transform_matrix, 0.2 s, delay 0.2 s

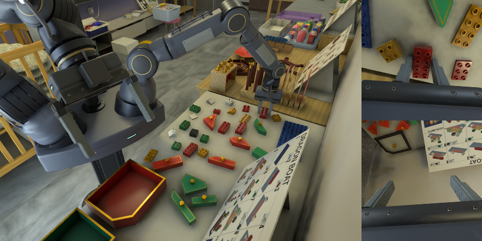R 493 -51 437, 63 12 -77, -19 98 0, 110. L 279 681 19, 0 0 -100, -84 -54 0, 36. Base. Camera 797 -127 692, -65 42 -63, 57 82 -3
right matrix: -0.756 -0.191 0.626 0.493 -0.149 0.982 0.120 -0.051 -0.637 -0.002 -0.771 0.437; gripper: 0.110
left matrix: 0.539 -0.842 0.001 0.279 -0.842 -0.539 0.001 0.681 0.000 -0.002 -1.000 0.019; gripper: 0.036
base: 0.000 0.000 0.000

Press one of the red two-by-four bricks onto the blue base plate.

right matrix: -0.757 -0.191 0.625 0.493 -0.149 0.982 0.120 -0.051 -0.637 -0.002 -0.771 0.437
left matrix: 0.539 -0.843 0.001 0.278 -0.843 -0.539 0.002 0.681 -0.001 -0.002 -1.000 0.019; gripper: 0.000
